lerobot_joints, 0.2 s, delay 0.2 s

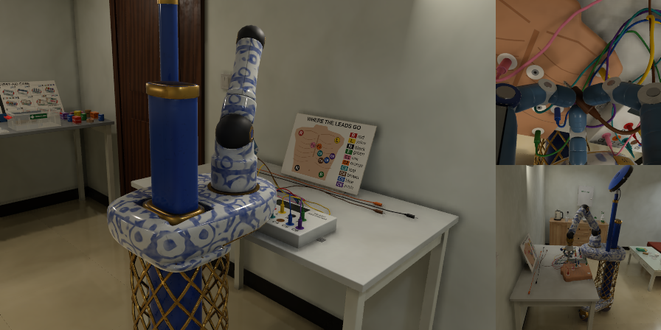R joints -30 33 18 109 -23 49 152, 380 266 146, 2 -17 -98, 1 -98 17, 10, tips 0 -12 131, 12 7 132, -12 6 132. Torso joints 592. Base. Camera -813 -894 614, 69 66 -28, 70 -72 3
{"j1.pos": -29.9, "j2.pos": 32.9, "j3.pos": 18.2, "j4.pos": 108.7, "j5.pos": -23.3, "j6.pos": 48.9, "j7.pos": 152.2, "grip.pos": 7, "thumb_x.pos": 0.0, "thumb_y.pos": -11.7, "thumb_z.pos": 131.2, "index_x.pos": 12.4, "index_y.pos": 6.7, "index_z.pos": 132.0, "middle_x.pos": -12.1, "middle_y.pos": 6.2, "middle_z.pos": 131.9, "t1.pos": 591.6, "forward.pos": 0.0, "left.pos": 0.0, "turn_left.pos": 0.0}

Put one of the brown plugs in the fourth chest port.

{"j1.pos": -48.7, "j2.pos": 36.5, "j3.pos": 15.0, "j4.pos": 110.1, "j5.pos": -27.1, "j6.pos": 61.8, "j7.pos": 166.7, "grip.pos": 0, "thumb_x.pos": 0.0, "thumb_y.pos": -11.7, "thumb_z.pos": 131.5, "index_x.pos": 6.2, "index_y.pos": 5.0, "index_z.pos": 128.7, "middle_x.pos": -5.3, "middle_y.pos": 5.0, "middle_z.pos": 127.9, "t1.pos": 592.8, "forward.pos": 0.0, "left.pos": -0.2, "turn_left.pos": 0.0}
